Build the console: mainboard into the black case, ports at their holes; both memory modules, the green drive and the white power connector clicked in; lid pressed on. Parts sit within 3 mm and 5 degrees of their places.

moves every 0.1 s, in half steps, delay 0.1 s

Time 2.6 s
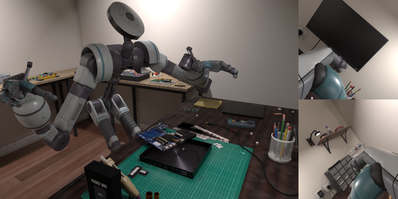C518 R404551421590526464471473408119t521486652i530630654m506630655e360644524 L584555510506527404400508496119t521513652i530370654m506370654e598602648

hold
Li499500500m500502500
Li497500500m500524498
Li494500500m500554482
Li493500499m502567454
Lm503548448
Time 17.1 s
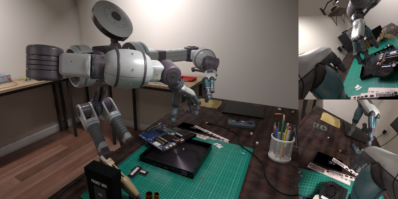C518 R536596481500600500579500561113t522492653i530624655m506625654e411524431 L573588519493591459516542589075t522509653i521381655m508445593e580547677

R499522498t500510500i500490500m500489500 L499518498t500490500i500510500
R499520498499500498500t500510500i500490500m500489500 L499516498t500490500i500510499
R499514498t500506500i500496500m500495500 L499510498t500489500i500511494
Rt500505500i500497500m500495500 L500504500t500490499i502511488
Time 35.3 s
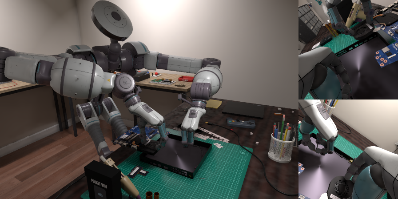C518 R499607441500600499584500446051t520517653i530586654m506591655e367523433 L539622459498600496543504590000t524454633i527430635m509446586e594560588

R539504492500500500500 L563470476488530507500
R553506486 L558472477489526506500t501493497i501507497m500500497e498512497
R562508484500502500500 L537484486492518503500
R566510483499502498500e567496490 L515492493t501492496i501507496m500499497
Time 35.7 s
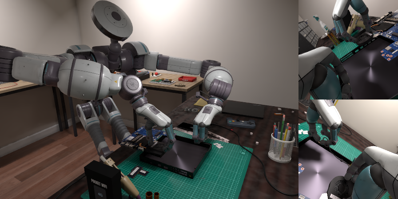C518 R507608438500600499584499446051t520517653i530586654m506591655e374523432 L551616454492599489559513580000t524454633i527430636m509445583e594563589

R564510484e562500491 Lt501491496i501508496m500499497
R563508483e563504493
R563508483499500498500e560502495
R560512483e559504497
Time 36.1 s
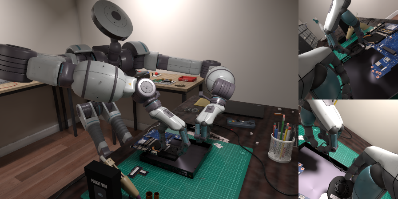C518 R521610435501600498584498445051t520517653i530586654m506591655e387523430 L552616453492599489560514579000t524454634i527430636m509444580e594563589

R549522484e552512497 Li502509495m500500498
R539514482e540508499
R517516489e519510498
R506504495e504506499
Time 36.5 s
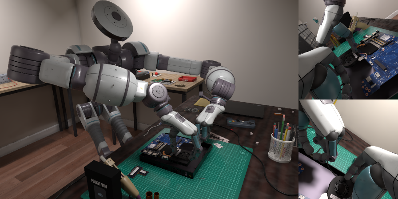C518 R530614431501600498584498445051t520517653i530586654m506591655e397525429 L552616454492599489560514579000t524454634i527430636m509444578e594563589

Re500500500
hold
hold
hold
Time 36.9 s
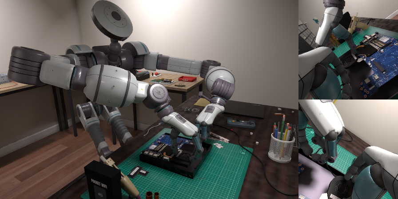C518 R530614431502600498584497445051t520516653i530586654m506591655e398525429 L552616453492599489560514579000t524454634i528430636m509444578e594563589

hold
L501500502
hold
hold
hold
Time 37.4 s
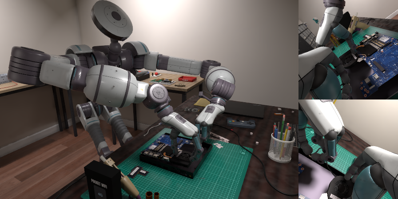C518 R530614431502600498584497445051t520516653i530586654m506591655e398525429 L552616454492599489560514579000t524454634i528430636m509444578e594563589

R500506497502502499500
R502514496
R501520494503502500500
R499518496e504506499
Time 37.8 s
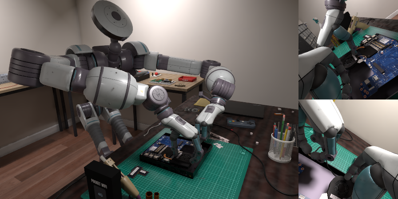C518 R530616431503600498583496445051t520517653i530586654m506590655e398527429 L552616454492599489560514579000t524454634i528430636m509444578e594563589

R498516497e502506499
R498512497e503502500
R499506498e500500500
Re500498500 L499496498500500500500
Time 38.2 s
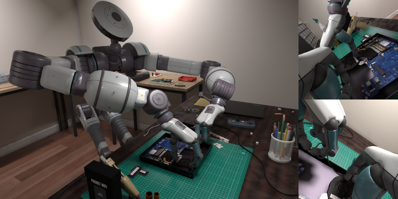C518 R530620430503600498583497444051t520516653i530586654m506590655e398529429 L552616454492599489560514579000t524454634i528430636m509444578e594564589

R497504502 L497506502
hold
hold
hold
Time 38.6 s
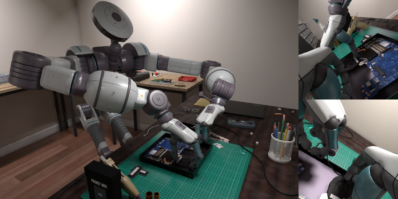C518 R530620429503600498583497444051t520517653i530586654m506591655e398529429 L552616454492599489560514579000t524454634i528430636m509444578e594564589

hold
R498498501 Lt502491495
L500500500
hold
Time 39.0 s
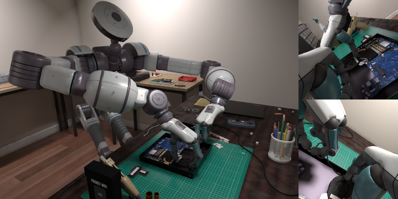C518 R530620430503600498583497444051t520517653i530586654m506590655e398529429 L552616454492599489560514579000t524454634i528430636m509444578e594564589

hold
R500500500
R500504500
R500506500
R500508500500500500500
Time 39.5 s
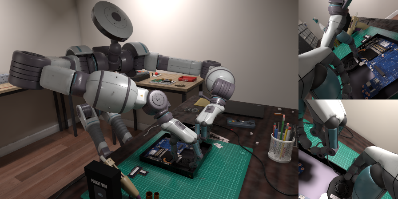C518 R530620430503600498583497444051t520517653i530586654m506590655e398529429 L552616454492599489560514579000t524454634i528430636m509444578e594564589

R499508498
R499508498
R500496500
hold
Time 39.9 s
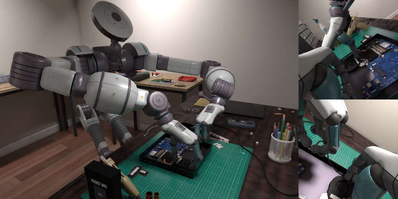C518 R530622430502600498583497444051t520517653i530586655m506591655e399530429 L552616454492599489560514579000t524454634i528430636m509444578e594564589

hold
hold
hold
hold
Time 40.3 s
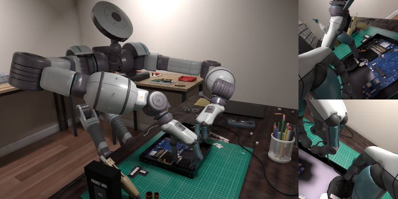C518 R530621430503600498583497444051t520517653i530586655m506591655e398530429 L552616454492599489560514579000t524454634i528430636m509444578e594564589

R500500500 L482504512512494496500
R500502500 L463508521524488491500
R500504500 L450508527530486489500
R498504501 L453510527530486489500
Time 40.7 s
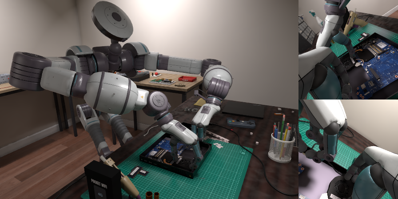C518 R530621430503600498583497444051t520517653i530586655m506591655e398530429 L547617457496600499556503583000t524454634i528430636m509444578e594561587

R500506500 L456512528530484489500e494460464
R500508500 L459514525530486489500e493460462
L472518517519490492500
L485524510510496497500
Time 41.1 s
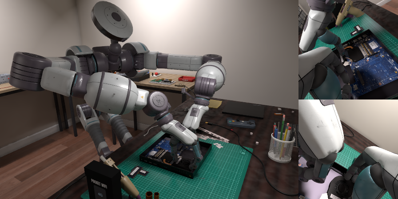C518 R530622430502600498583497444051t520517653i530586655m506591655e399530429 L539620463502598518547483587000t524454634i528430636m509444578e593553581

L497528505t502491496
L501526502
L502518499
hold
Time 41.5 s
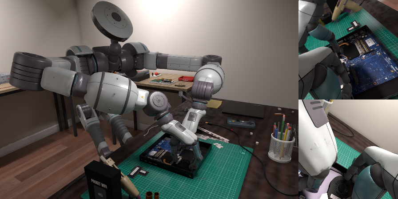C518 R530622430502600498583497444051t520517653i530586655m506591655e399530429 L538625465503598521546480587000t524454634i528430636m509444578e593554579

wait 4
L500500497
hold
hold
hold
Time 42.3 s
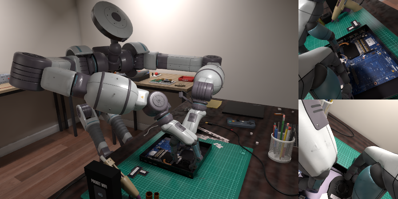C518 R530622430502600498583497444051t520517653i530586655m506591655e399530429 L538625464503598521546480587000t524454634i528430636m509444578e593555579

L502502499
L502504499
L502506499
L500508500
L500508500
L501508502
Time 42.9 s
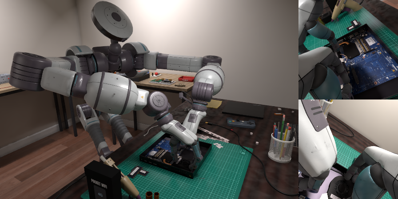C518 R530622430502600498583497444051t520517653i530586655m506591655e399530429 L538626464503598521546480587000t524454634i528430636m509444578e593555579

L503508500
L502508499
L502508499
R500500500500500500500 L500500500
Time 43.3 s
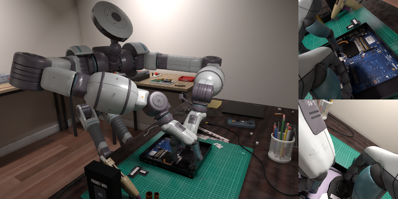C518 R530622430502600498583497444051t520517653i530586655m506591655e399530429 L538627464503598521546480587000t524454634i528430636m509444578e593556579

hold
R502500499 L500500500
hold
hold
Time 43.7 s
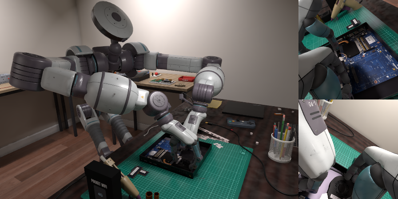C518 R530622430502600498583497444051t520517653i530586655m506590655e399530429 L538627464503598521546480587000t524454634i528430636m509444578e593556579

hold
hold
L500502500
L500504500
L502506499
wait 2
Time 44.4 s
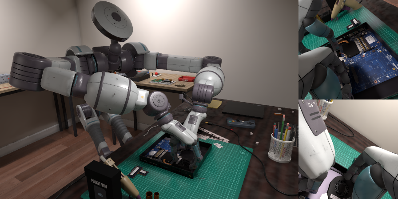C518 R530622430502600498583497444051t520517653i530586655m506591655e399530429 L539627464503598521546480587000t525454634i528430636m509444578e593556579

L500504497
hold
L499504496
hold
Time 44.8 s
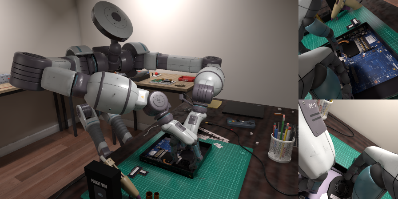C518 R530622430502600498583498444051t520517653i530586655m506591655e399530429 L538628464503598521546480587000t525455634i528431636m509444578e593556578

L499504496
L499504496
L498504494
hold
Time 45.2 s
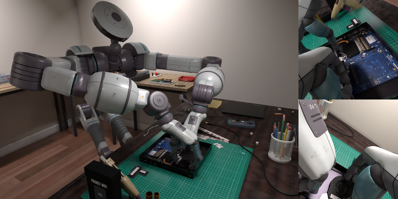C518 R530622430501600498583498444051t520517653i530586655m506591655e399530429 L538628464503598521546480587000t525455634i528431635m509444578e592556578

hold
hold
L499504498499500498500
L499504498494500499500
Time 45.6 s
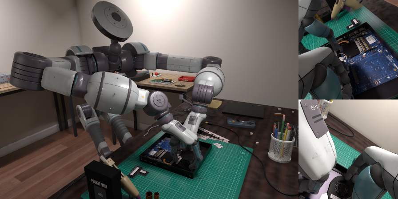C518 R530622430501600498583498444051t520517653i530586655m506591655e399530429 L538628463503598521546480587000t525455634i528431635m509444578e592556578

L500504500490500500500
L500504500489500499500
L501506502489500499500
L501506502487500500500
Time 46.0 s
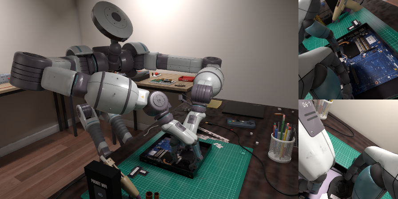C518 R530622430501600498583498444051t520517653i530586655m506591655e399530429 L538628463504599515546485588000t525455634i528431635m509444578e593557581

L500504503487500500500
L500504503487500500500
L501506502490502500500
hold
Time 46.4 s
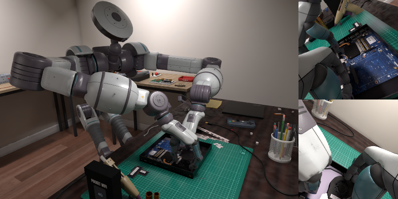C518 R530622430502600499583498444051t520517653i530586655m506591655e399530429 L538628463503600506546493588000t525455634i528431635m509444578e594559585

L500506500
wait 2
L500502500t502494497i501505497
Lt500498499i500501499
Lt500501500i500499500
hold
Lt500502500i500499500
R500500500500500500500 Li500498500
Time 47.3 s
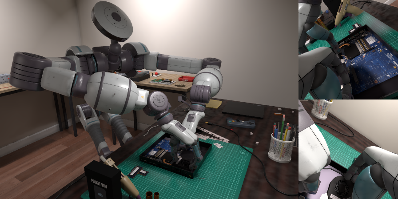C518 R530622430502600498583498444051t520517653i530586655m506591655e399530429 L538628463503600505547494588000t524456634i528430635m509444578e594560586

Lt500503500i499497500
Li500498500
Lm500500501
L500496500t500499500i500499500m500501507
L500488500m500502509
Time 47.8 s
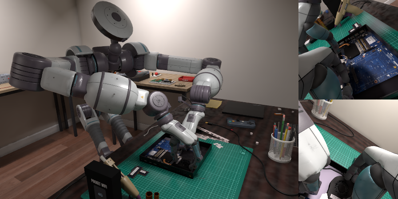C518 R530622430502600499583498444051t520517653i530586655m506591655e399530429 L538628463503600505547494588002t524459633i528428635m509445579e594560586

L501476502496500501500m500502509
L502468503489500506500m500500507
L505462506482502512500m500499505
L505458506474504516500
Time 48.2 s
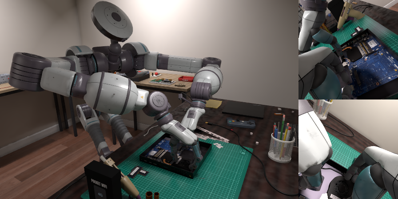C518 R530622430502600499583497444051t520517653i530586655m506591655e399530429 L538623463501600500547499588000t524457634i527427635m509446590e595559589

L506454508472504517500m500499502
L505454509471506518500m500500501e506514562
L506452508471506518500
L506456508471504518500
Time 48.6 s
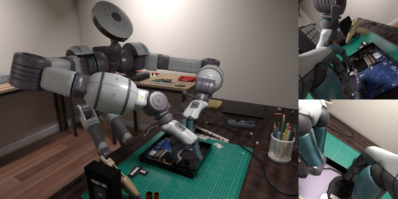C518 R530622430502600499583497444051t520517653i530586655m506591655e398530429 L538614464489598481549522584001t524457634i527427635m509446592e596562600

L505456506471504518500
L505456506469506519500
L507464505476504514500
L504484502486502508500
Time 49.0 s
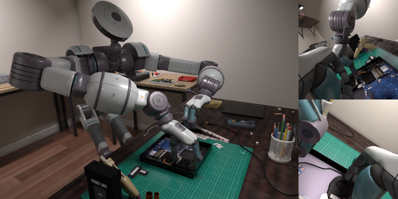C518 R530622430502600499583497444051t520517653i530586655m506591655e399530429 L539604464477590463548544576001t524457634i527427635m509446593e596567611

hold
L499502498
hold
hold
hold
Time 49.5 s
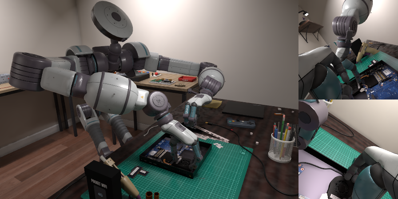C518 R530622430502600499583497444051t520517653i530586655m506591655e399530429 L539603464475588460547547574001t524457634i527427635m509446593e596570613

L498500501
hold
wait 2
R498502501t504535493i500480494m500488496
R497502502t503522497i500492498m500495498
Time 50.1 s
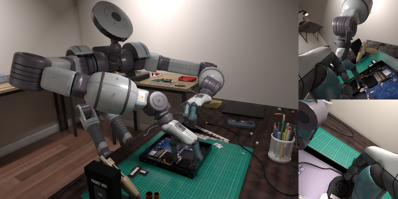C518 R530622430502600499583497444051t520517653i530586655m506591655e399530429 L539603465475588460547547574001t524457634i527427635m509446593e596570614

R497502502t502508499i500505500m500503499
R495502504t501503500i500510500m499505499
Rt501502500i500510500m499505499
Ri500507500
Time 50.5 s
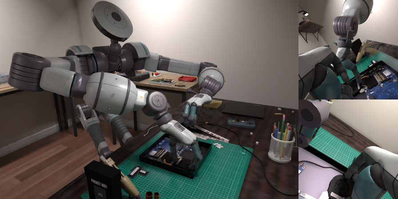C518 R529622430502600498583497444054t521520653i530593655m506595655e398530429 L539603465475588460547547574001t524457634i527427635m509446593e596570614

Rt501500500i500502500
Rm500502500
R500500500i500499500
hold
Rm500502501
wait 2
R503502498
hold
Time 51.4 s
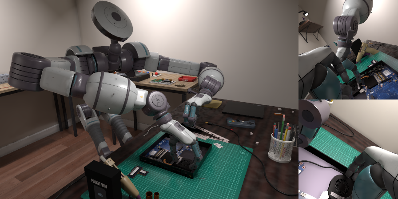C518 R529622430502600498583498444056t522520653i530596655m505597654e398530429 L539603465475588460547547574001t524457634i527427635m509446593e596570614

Rm501502501
hold
Rt499500500
hold
R500500500m500503500
hold
Rm500503500
hold
R500500500
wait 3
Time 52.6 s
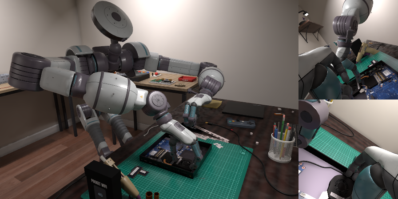C518 R529622430502600498583498444058t521519653i530597655m506598654e398530429 L539603465475588460547547574001t524457634i527427635m509446593e596570614

hold
Rt500498500i500502500m499503500
Rm499504500
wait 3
R502492499
R503482498
R503464498m500501501
R499456498500498500500m501498500
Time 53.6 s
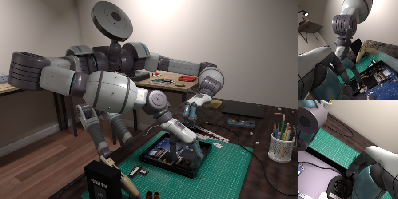C518 R529620430502600498583498444061t521518653i530598655m505601654e398529429 L539603465475588460547547574001t524457634i527427635m509446593e596570614

R486458498499488498500e470478504
R475470497500476497500e457484504
R463484496500468497500m500499500e444492504
R458492495502462496500e440498505
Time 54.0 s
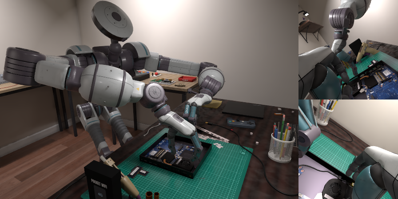C518 R527612430503600498587497451061t521518653i530598655m506599654e393526429 L539603465475588460547548574001t524457634i527427635m509446593e596570614

R457496494502460496500e438498506
R459492494502460496500
R458494495500462497500
R458494495502462496500
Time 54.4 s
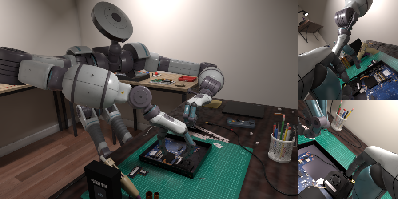C518 R519611429505600500597495475061t521518653i530598655m506598655e381525430 L539603465475588460547547574001t524457634i527427635m509446593e596570613

R458494492502460496500e453522505
R458496492502460496500e454532503
R459494494502460496500e457538504
R458498495500462497500e460542504
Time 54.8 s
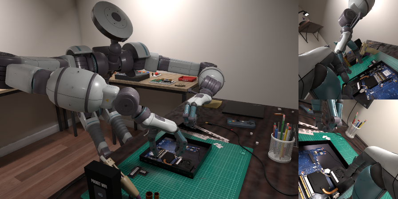C518 R511609428508600501600492503061t521518653i530598655m506598655e371529431 L539603465475588460547548574001t524457634i527427635m509446593e596570614

R458494495500460497500e465536505
R458494495500460497500
R458494495502460496500
R458498495503460498500
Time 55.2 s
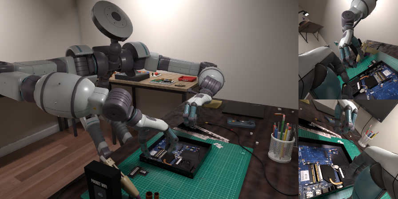C518 R502608427510599504595489530061t521518653i530598655m506598655e364537432 L539603465475588460547548574001t524457634i527427635m509446593e596569614

R459496494503460498500
R462494494500462497500
R476496499502476499500e502506499
hold
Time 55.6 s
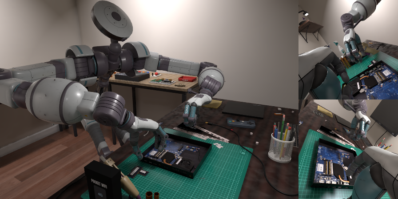C518 R494607427512599507583486554061t521518653i530598655m506598655e361543433 L539603465475588460547547574001t524457634i527427635m509446593e596570614

R498500501501498502500
hold
hold
Ri499501500m500499500
